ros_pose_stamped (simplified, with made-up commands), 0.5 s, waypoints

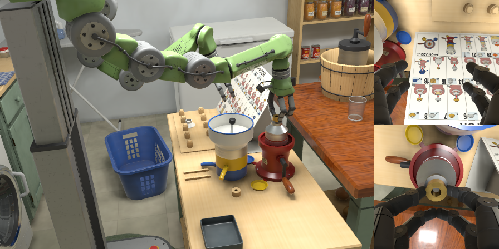R 675 -25 235, 7 1 -100, -15 99 0, 24, tips 18 -20 145, 18 20 145, -18 4 140, -18 -6 141. L 519 198 258, 34 0 -94, 1 100 0, 88, tips 18 52 146, 18 -52 147, -18 -52 147, -18 52 147. Base. Camera 222 -1206 856, 8 88 -46, 99 -13 -7
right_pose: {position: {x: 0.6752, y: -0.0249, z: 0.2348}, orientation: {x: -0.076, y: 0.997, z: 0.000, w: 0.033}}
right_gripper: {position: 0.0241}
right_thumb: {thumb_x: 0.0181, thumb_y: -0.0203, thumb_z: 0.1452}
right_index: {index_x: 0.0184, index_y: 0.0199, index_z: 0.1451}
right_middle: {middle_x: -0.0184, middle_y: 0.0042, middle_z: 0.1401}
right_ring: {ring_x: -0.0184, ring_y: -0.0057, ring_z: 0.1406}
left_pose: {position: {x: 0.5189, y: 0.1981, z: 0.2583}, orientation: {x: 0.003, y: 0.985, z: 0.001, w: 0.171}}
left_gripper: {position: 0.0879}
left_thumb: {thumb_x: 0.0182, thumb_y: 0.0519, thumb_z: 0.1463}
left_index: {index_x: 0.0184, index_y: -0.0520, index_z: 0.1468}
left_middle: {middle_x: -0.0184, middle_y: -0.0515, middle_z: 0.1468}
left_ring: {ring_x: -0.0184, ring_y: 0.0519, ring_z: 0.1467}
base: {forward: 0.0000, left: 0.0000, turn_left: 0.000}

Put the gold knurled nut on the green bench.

right_pose: {position: {x: 0.6634, y: -0.0112, z: 0.2353}, orientation: {x: -0.598, y: 0.801, z: 0.020, w: 0.026}}
right_gripper: {position: 0.0092}
right_thumb: {thumb_x: 0.0189, thumb_y: 0.0039, thumb_z: 0.1344}
right_index: {index_x: 0.0184, index_y: -0.0149, index_z: 0.1273}
right_middle: {middle_x: -0.0184, middle_y: -0.0137, middle_z: 0.1301}
right_ring: {ring_x: -0.0184, ring_y: 0.0133, ring_z: 0.1297}
left_pose: {position: {x: 0.5187, y: 0.1980, z: 0.2584}, orientation: {x: 0.003, y: 0.985, z: 0.001, w: 0.172}}
left_gripper: {position: 0.0880}
left_index: {index_x: 0.0184, index_y: -0.0522, index_z: 0.1468}
left_middle: {middle_x: -0.0184, middle_y: -0.0517, middle_z: 0.1469}
left_ring: {ring_x: -0.0184, ring_y: 0.0517, ring_z: 0.1467}
base: {forward: 0.0001, left: -0.0001, turn_left: 0.000}
